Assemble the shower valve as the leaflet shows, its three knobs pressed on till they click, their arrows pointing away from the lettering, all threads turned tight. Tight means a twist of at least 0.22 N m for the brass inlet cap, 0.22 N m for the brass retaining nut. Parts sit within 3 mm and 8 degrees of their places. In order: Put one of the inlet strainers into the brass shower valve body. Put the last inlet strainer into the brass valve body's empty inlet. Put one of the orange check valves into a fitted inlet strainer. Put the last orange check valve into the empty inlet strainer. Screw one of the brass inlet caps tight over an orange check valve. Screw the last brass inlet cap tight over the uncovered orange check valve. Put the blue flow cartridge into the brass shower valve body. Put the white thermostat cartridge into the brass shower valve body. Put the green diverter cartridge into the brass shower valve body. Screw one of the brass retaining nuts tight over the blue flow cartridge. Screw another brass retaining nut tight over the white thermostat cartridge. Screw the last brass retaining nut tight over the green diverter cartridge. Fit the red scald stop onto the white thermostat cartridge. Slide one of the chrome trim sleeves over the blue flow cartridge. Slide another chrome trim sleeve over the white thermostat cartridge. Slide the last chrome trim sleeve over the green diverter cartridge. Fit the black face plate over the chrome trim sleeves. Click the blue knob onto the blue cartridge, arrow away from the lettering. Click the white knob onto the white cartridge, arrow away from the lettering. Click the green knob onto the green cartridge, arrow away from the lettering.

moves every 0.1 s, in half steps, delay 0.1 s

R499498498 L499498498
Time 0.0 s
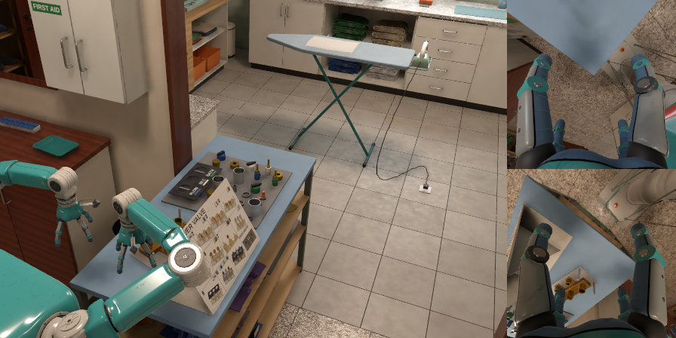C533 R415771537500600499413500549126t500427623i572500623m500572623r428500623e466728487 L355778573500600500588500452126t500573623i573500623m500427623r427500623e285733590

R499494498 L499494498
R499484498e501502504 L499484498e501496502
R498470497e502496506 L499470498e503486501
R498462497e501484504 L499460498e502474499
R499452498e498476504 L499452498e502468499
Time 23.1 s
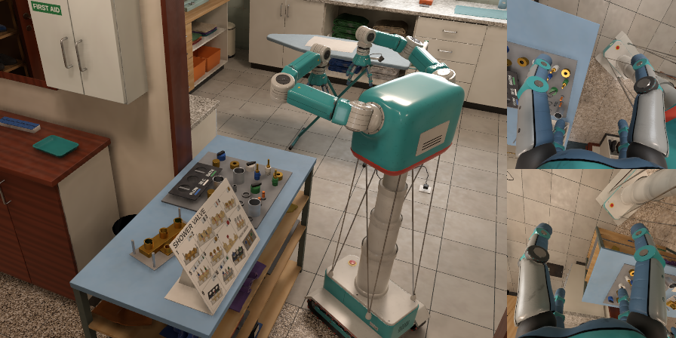C533 R626729801501600500424500435126t500427623i572500623m500572623r428500623e687699831 L572736757500600500576500565126t500573623i573500623m500427623r427500623e533697699

B502553558
B501555555
R499498498 B500558553
B500561551
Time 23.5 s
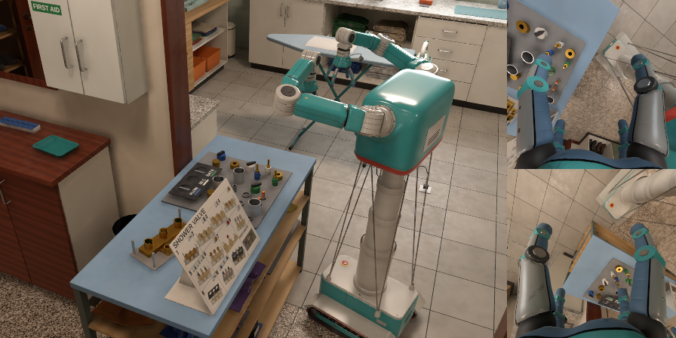C533 R601729793501600500444500417126t500427623i572500623m500572623r428500623e648699839 L560736736500600500555500583126t500573623i573500623m500427623r427500623e539697666

B500563547
B500566544
B500568540
B499571536
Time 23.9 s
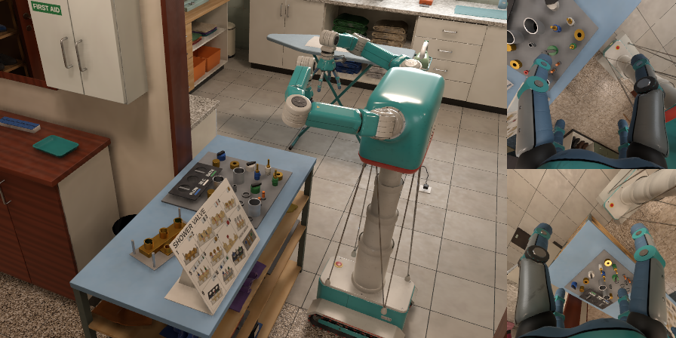C533 R583729783501600500462500407126t500427623i572500623m500572623r428500623e620699837 L555736719500600500538500593126t500573623i573500623m500427623r427500623e547697647

B498573531
B498575526
B499577522
B499578533
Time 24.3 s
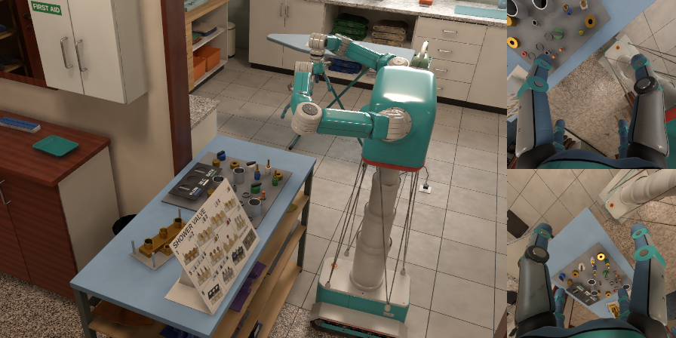C533 R574729776501600500472500404126t500427623i572500623m500572623r428500623e610699835 L553736709500600500528500596126t500573623i573500623m500427623r427500623e552697639

B500577549
L502496494 B502578555
B506579538
B509580503
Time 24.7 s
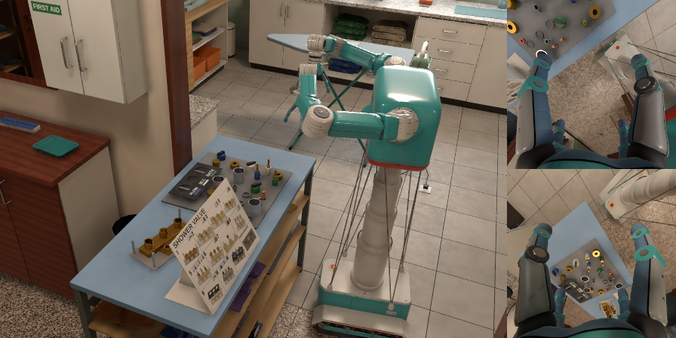C533 R569728767500600500484500401126t500427623i572500623m500572623r428500623e596699829 L556735698500600499516501599126t500573623i573500623m500427623r427500623e562697628

R504498511 L504496511 B509580488
L510494509
R507494496 L505496497
hold
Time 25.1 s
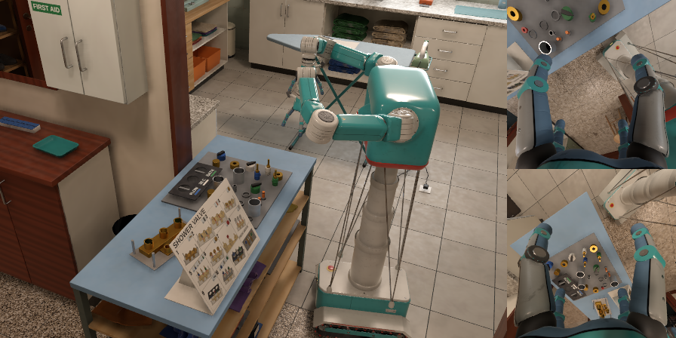C533 R566729766501600500484501401126t500427623i572500623m500572623r428500623e596699830 L553736697500600500516500599126t500573623i573500623m500427623r427500623e559697630

hold
hold
L502498490
hold
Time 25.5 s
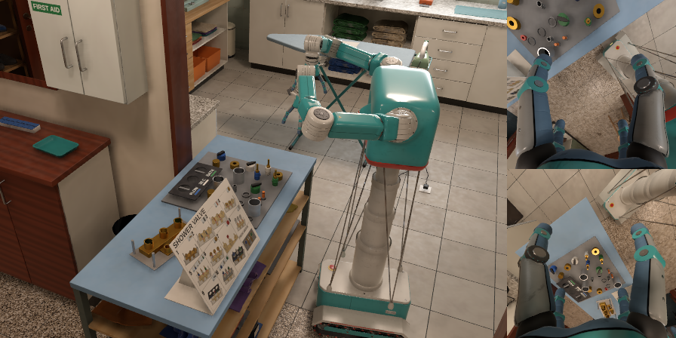C533 R566728764500600500487500401126t500427623i572500623m500572623r428500623e589699826 L555735694500600499512501599126t500573623i573500623m500427623r427500623e565697624

hold
L504496507
hold
Rt500503500i497500500m500497500r503500500 B501500504
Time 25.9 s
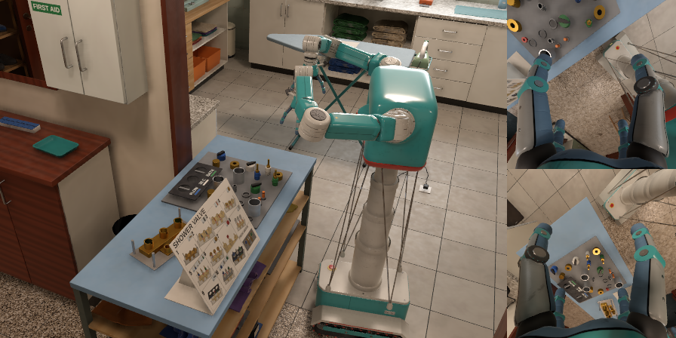C533 R569729770501600500480500402126t500427623i572500623m500572623r428500623e599699830 L553736701500600499520501598126t500573623i573500623m500427623r427500623e558697631

R497500493t500512500i489500500m500489500r511500500 L499500492
R494506499t500512500i488500500m500488500r512500500e500492498
R505500507t500510499i490500499m500490499r510500499e507490507 L507496507
R507498507t500506499i490500499m500490499r510500499 L505494507
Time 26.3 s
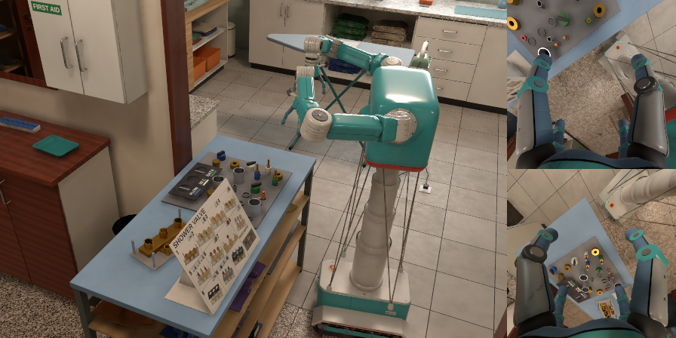C533 R568729767501600500482500402112t500438624i563500624m500563624r437500624e597698830 L553736698500600500518500598126t500573623i573500623m500427623r427500623e560698629

R504498503500502500500t500505500i489500500m500489500r511500500 L500496502500502500500
R502498500t500505500i488500500m500488500r512500500 L500498502
R504496501t500506500i488500500m500488500r512500500
Rt500507500i488500500m500488500r512500500 L506496499
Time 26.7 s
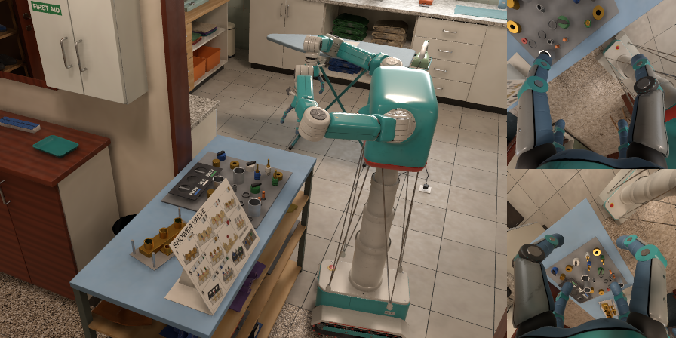C533 R568730769501600500480500402089t500446623i548500623m500548623r452500623e598698831 L552736700500600500519500598126t500573623i573500623m500427623r427500623e558698631

R503496496t500508500i488500500m500488500r512500500
R499498496500498500500t500509500i488500500m500488500r512500500 L501498496500498500500
R499498496t500509500i488500500m500488500r512500500 L499500496 B501500500
Rt500512500i488500500m500488500r512500500 B507500500
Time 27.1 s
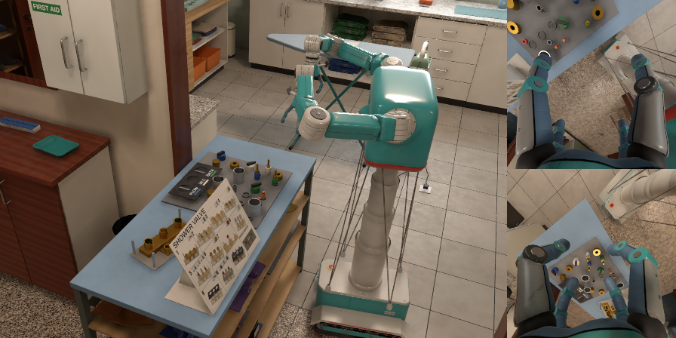C533 R568729769501600500481500402065t500456623i534500623m500534623r466500623e597698831 L552736700500600500519500598126t500573623i573500623m500427623r427500623e558698630

Rt500512500i493500500m500493500r507500500 B514500500
Rt500512500i495500500m500495500r505500500 L498498500 B516500500
R496500501t500512500i496500500m500496500r504500500
Rt500506498i488500496m500488496r512500496 B503500502
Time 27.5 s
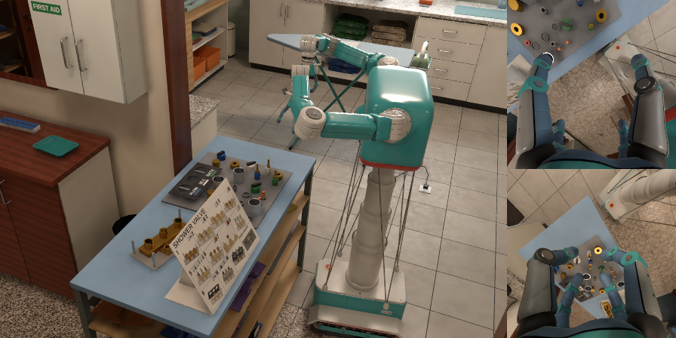C533 R561730769501600500481500402041t500471623i525500623m500525623r475500623e592698832 L546736701500600499518501598126t500573623i573500623m500427623r427500623e553698631

Rt500502500i498500500m500498500r502500500 B501499511
Rt500506498i492500497m500492497r508500497 B500499521
Rt500516494i482500491m500482491r518500491 B500500530
Rt500501500i499500500m500499500r501500500 B500500537
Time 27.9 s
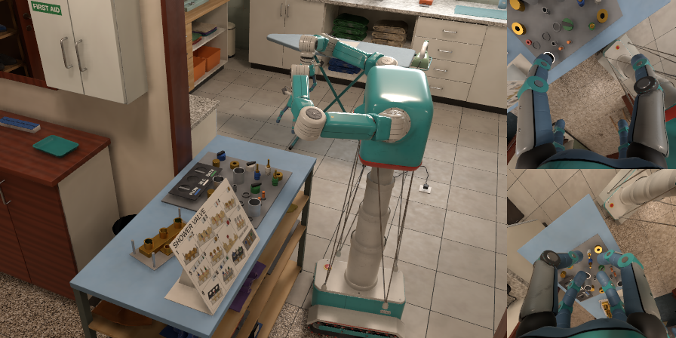C533 R561729767501600500484500401025t500479622i517500621m500517621r483500621e587698829 L548736698500600499516501599126t500573623i573500623m500427623r427500623e557698627

Rt500495503i509500504m500509504r491500504 B500502542
R504496499 L504496499 B500503547
B500505551
R499498497 B500507557
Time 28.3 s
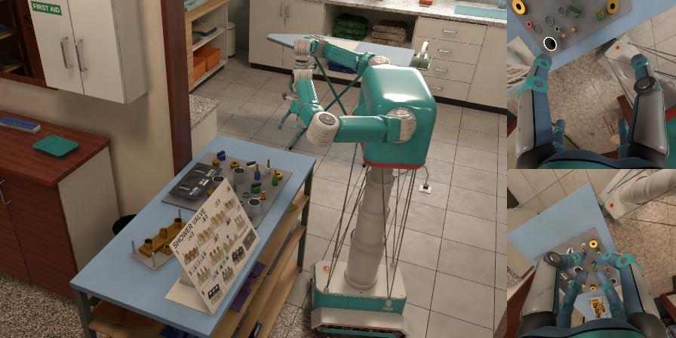C533 R555729756501600500497500400029t500478623i520500623m500520623r480500623e572698821 L551736686500600499503501600126t500573623i573500623m500427623r427500623e570698617

B500508564
Ri501500500r499500500 L503498499 B500510569
B501513572
B502516576
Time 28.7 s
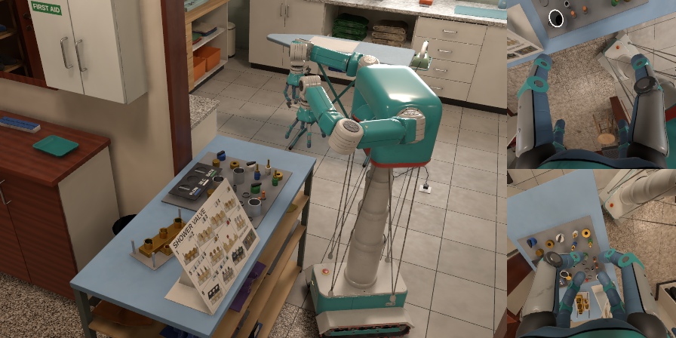C533 R549729739501600500516500401032t500477623i522500623m500522623r478500623e553698805 L559736670500600499483501599126t500573623i573500623m500427623r427500623e592698605

R499498497 B503518577
L498498499 B503520578
B503523574
B503526572
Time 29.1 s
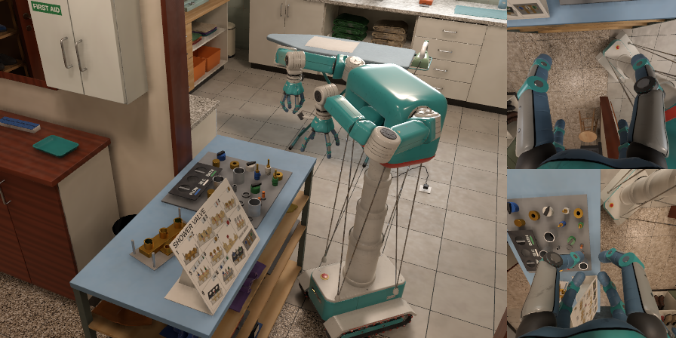C533 R546729715501600501541500409032t500477623i523500623m500522623r477500623e532698780 L573736650500600500459500591126t500573623i573500623m500427623r427500623e621698596

B502529572
L502498499 B502532573
B502534570
B501537563
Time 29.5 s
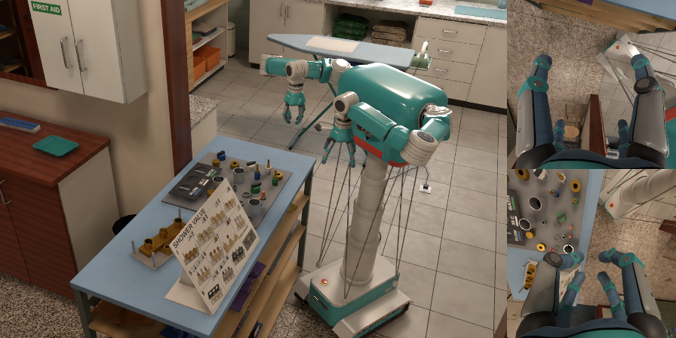C533 R547729690501600501563500422032t500477623i523500623m500522623r477500623e518698749 L590736634500600500437501578126t500573623i573500623m500427623r427500623e651698594

B501541557
B501543555
B501546548
B500548543
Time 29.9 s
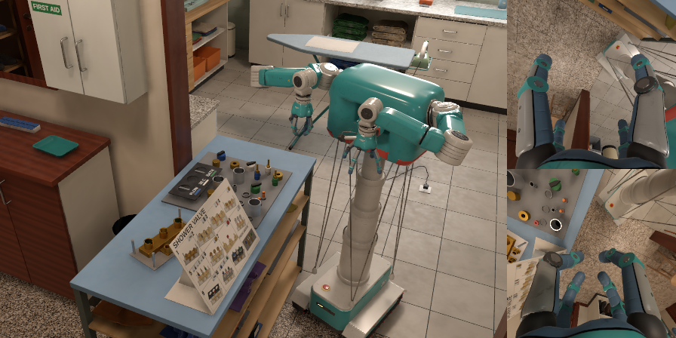C533 R554729669500600501579500438032t500477623i523500623m500522623r477500623e511698720 L608736624500600500421500561126t500573623i573500623m500427623r427500623e676698598

B499551537
B499553530
B498556524
B498557519
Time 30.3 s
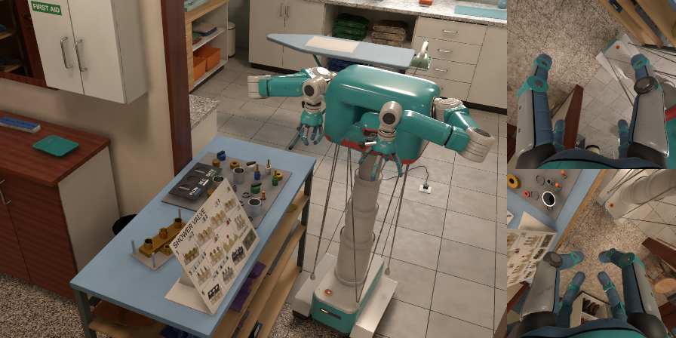C533 R560729655500600501587500451032t500477623i523500623m500522623r477500623e510698702 L621736619500600500413500549126t500573623i573500623m500427623r427500623e689698602

B497559517
B497560509
L498498502 B496562503
B495562503
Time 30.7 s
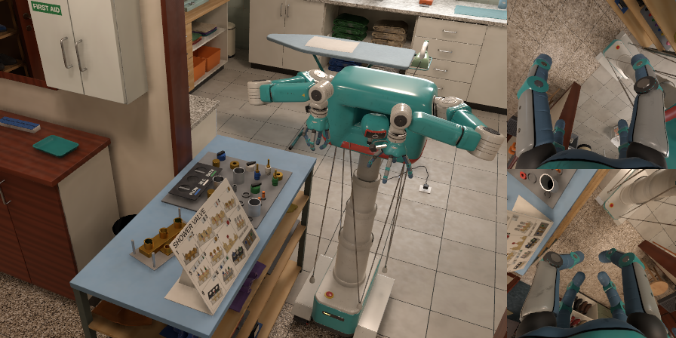C533 R564729647500600501591500458032t500477623i523500623m500522623r477500623e511698691 L627736616500600500409500542126t500573623i573500623m500427623r427500623e696698606

hold
hold
R502498502
hold
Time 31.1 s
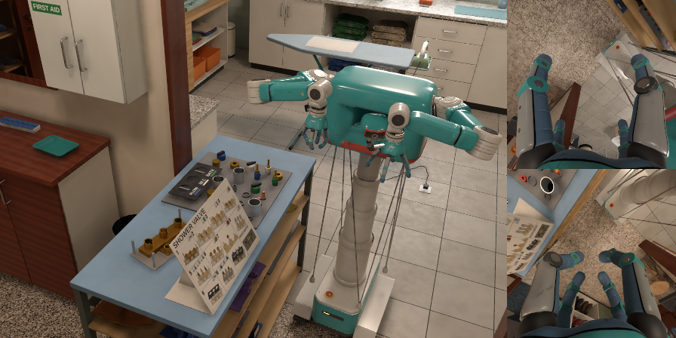C533 R564729649500600501591500458032t500477623i523500623m500522623r477500623e511698692 L627736617501600500409501542126t500573623i573500623m500427623r427500623e696698606

hold
hold
B500500500 E499500
E490500
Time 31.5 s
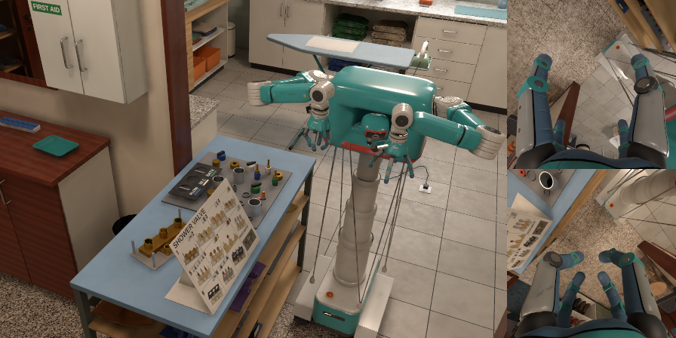C533 R565729647500600501591500459032t500477623i523500623m500522623r477500623e511698691 L628736617500600500409501541126t500573623i573500623m500427623r427500623e696698606

E467500
R504498498 L506498501 E435500
E402500
E375500
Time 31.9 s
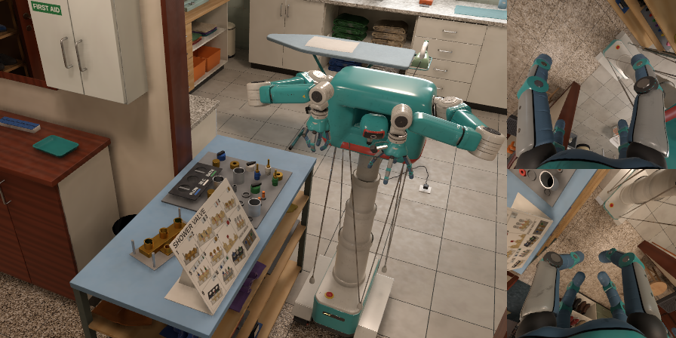C533 R565729647500600501591500459032t500477623i523500623m500522623r477500623e511698690 L629736617501600500409500541126t500573623i573500623m500427623r427500623e698698607

R499498502 L496498499 E357500
R496498502 L495498498 E351500
E356500
E372500
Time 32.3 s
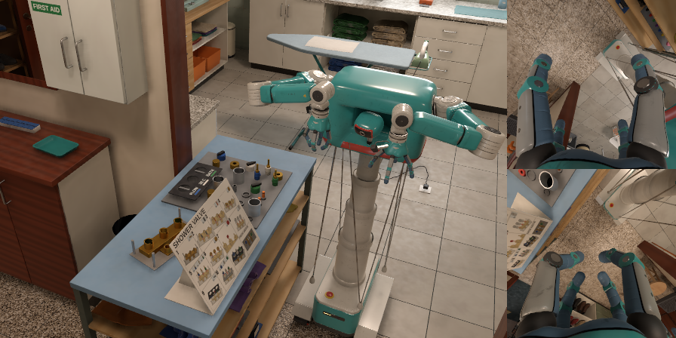C533 R565729647500600501591500459032t500477623i523500623m500522623r477500623e511698690 L628736617501600500409501540126t500573623i573500623m500427623r427500623e698698607

E398500
R502498501 E433500
hold
hold
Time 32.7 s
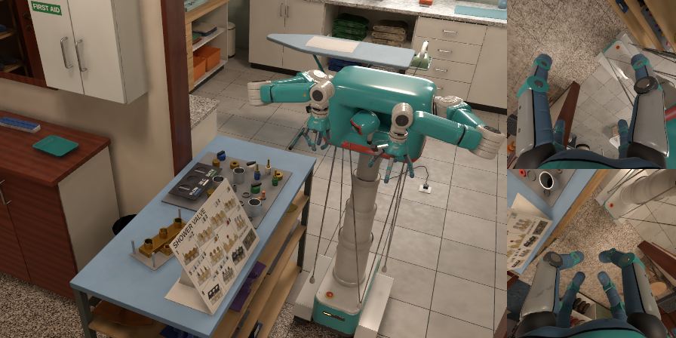C533 R565729647500600501591500459032t500477623i523500623m500522623r477500623e511698690 L628736617501600500409501540126t500573623i573500623m500427623r427500623e698698607

hold
L501498502
hold
hold
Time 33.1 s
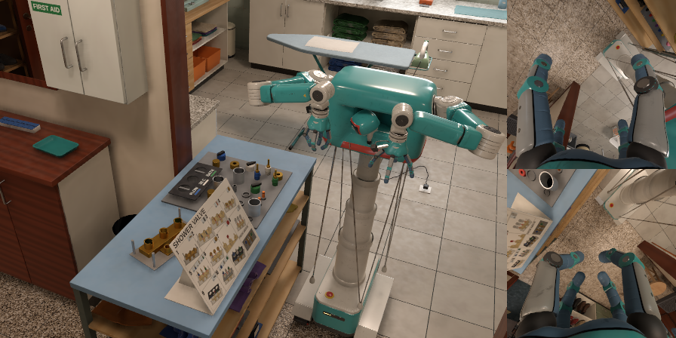C533 R565729647500600501591500459032t500477623i523500623m500522623r477500623e511698690 L628736617501600500409501540126t500573623i573500623m500427623r427500623e698698607

R499500504
R488514511500502500500e484498518
R474534520500504500500e471492537
R454558531500506500500e459494557
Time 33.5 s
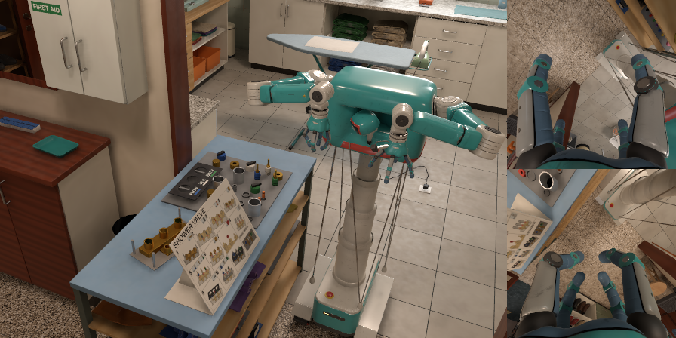C533 R563732648500600501591500458032t500477623i523500623m500522623r477500623e508697694 L628736617501600500409500540126t500573623i573500623m500427623r427500623e698698607

R441578541500508500500e451514569
R433590547500508500500
R431592547499508502500
R429594546499508502500
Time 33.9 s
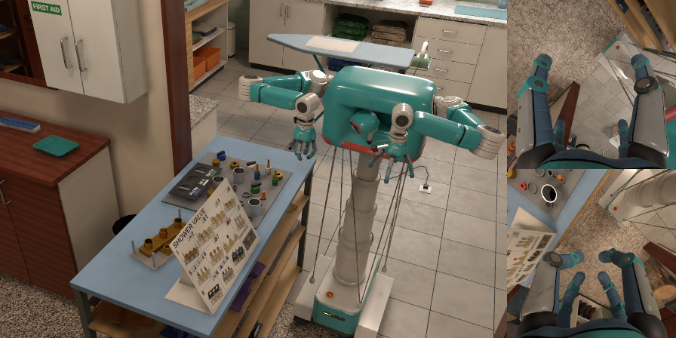C533 R552747656500600501589500454032t500477623i523500623m500522623r477500623e500700705 L628736617500600500409500540126t500573623i573500623m500427623r427500623e698698607

R428594548500510500500
R430592549500510500500
R430592549499508502500
R430592549499508502500
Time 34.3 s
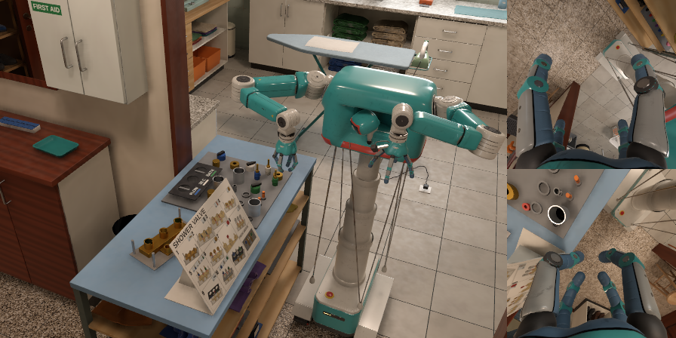C533 R535771667500600501585500447032t500477623i523500623m500522623r477500623e492710727 L628736617501600500409500540126t500573623i573500623m500427623r427500623e698698607

R428594548499510502500
R429594546498510499500
R430594549500508500500
R433590547499508502500
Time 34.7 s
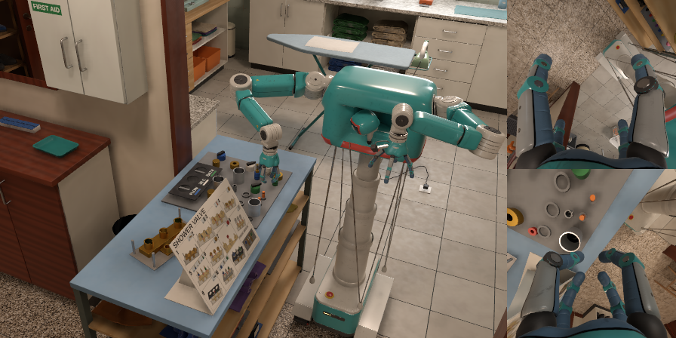C533 R521789676500600500582500442032t500477623i523500623m500522623r477500623e491714738 L628736617500600500409500540126t500573623i573500623m500427623r427500623e698698607

R436582544499508502500
R451562534499506502500
R468542524500504500500
R484520512
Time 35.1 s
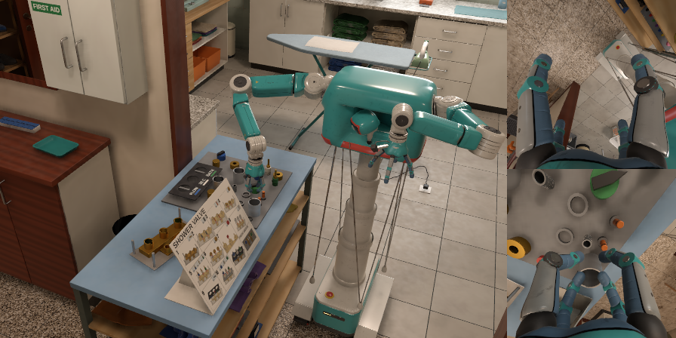C533 R507808685500600501578501437032t500477623i523500623m500522623r477500623e491719746 L628736617501600500409501540126t500573623i573500623m500427623r427500623e698698607

hold
hold
hold
hold
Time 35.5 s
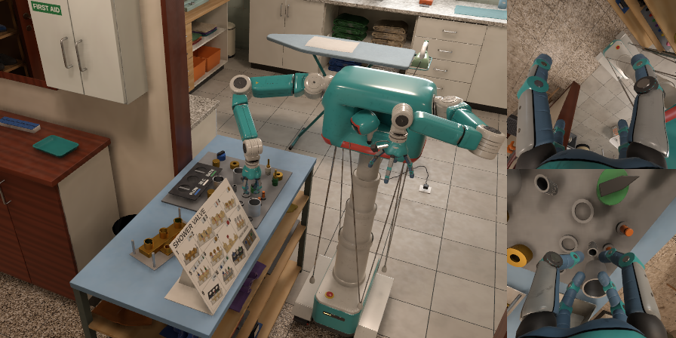C533 R506810686500600501578500437032t500477623i523500623m500522623r477500623e491719746 L628736617501600500409501541126t500573623i573500623m500427623r427500623e698698607

hold
R502494501
hold
R502496501
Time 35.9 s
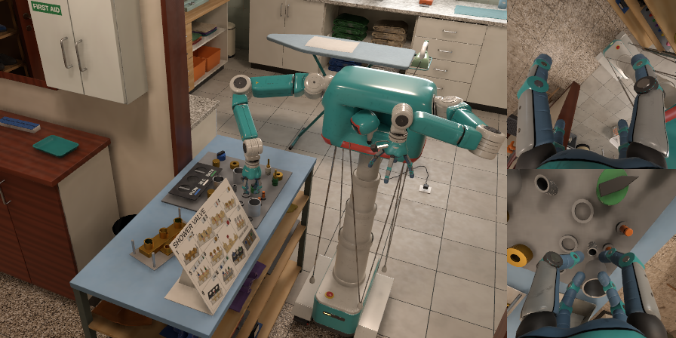C533 R506809686500600501578500437032t500477623i523500623m500522623r477500623e491719746 L628736617501600500409501541126t500573623i573500623m500427623r427500623e698698607

hold
hold
R502508499
R502518499
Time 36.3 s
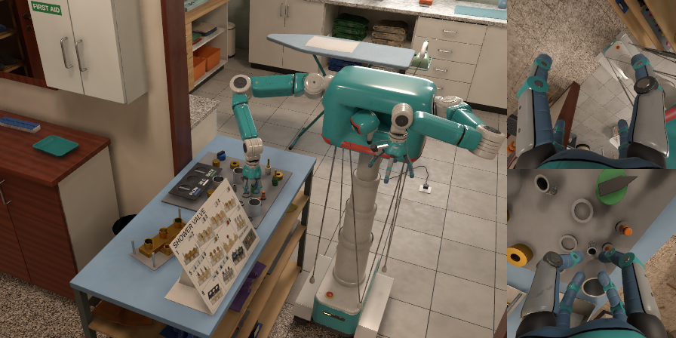C533 R506809686500600501578500437032t500477623i523500623m500522623r477500623e491719746 L628736617501600500409501541126t500573623i573500623m500427623r427500623e698698607

R502522499
R500518500
R499510502
hold
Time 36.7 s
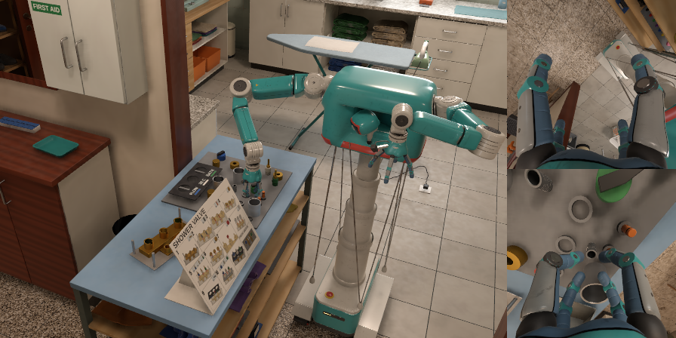C533 R506814685500600501578500437032t500477623i523500623m500522623r477500623e491722745 L628736617501600500409501541126t500573623i573500623m500427623r427500623e698698607

hold
hold
R501516504
R500534506498500501500
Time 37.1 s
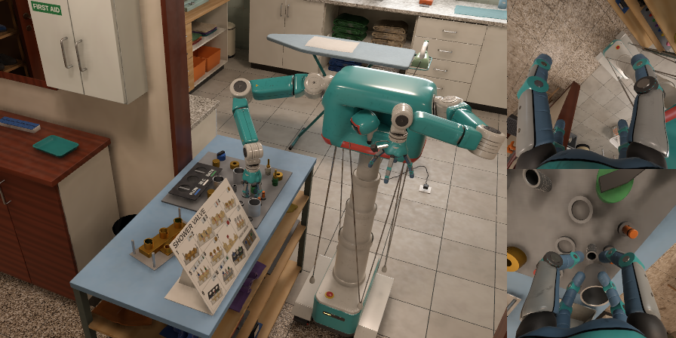C533 R506814685500600501578500437032t500477623i523500623m500522623r477500623e491722745 L628736617501600500409501541126t500573623i573500623m500427623r427500623e698698607

R501536504
R501528502500500500500
R499516502
hold
